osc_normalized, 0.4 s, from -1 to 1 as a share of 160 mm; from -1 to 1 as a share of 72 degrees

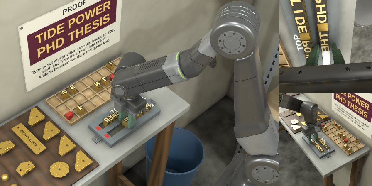R 492 76 33, 0 0 -100, -99 16 0, 30. Camera -40 883 1149, 37 -60 -71, -80 -59 8

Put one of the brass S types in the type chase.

[0.119, 0.002, 0.125, 0.010, -0.013, -0.014, 0.45]
